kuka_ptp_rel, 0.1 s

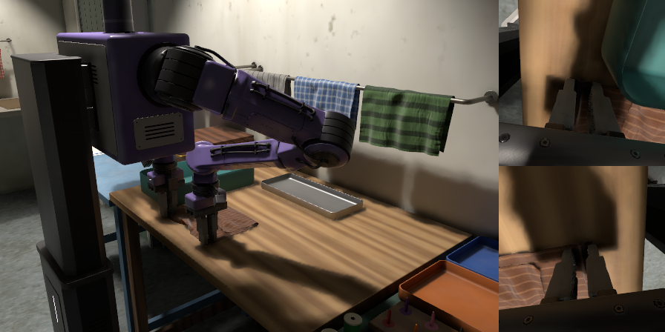R joints 64 36 60 135 -110 -92 48, 193 -90 14, 0 0 -100, -100 0 0, 17. L joints 43 50 77 139 -115 -101 36, 192 121 14, 0 0 -100, 100 -1 0, 20. Torso joints 823. Base. Camera -330 -939 536, 58 75 -32, 79 -62 -1

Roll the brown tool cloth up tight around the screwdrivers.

R: PTP_REL {A1 0.05, A2 -0.01, A3 0.04, A4 -0.06, A5 0.10, A6 0.06, A7 -0.16}
R: GRIP(14.3)
L: GRIP(16.8)
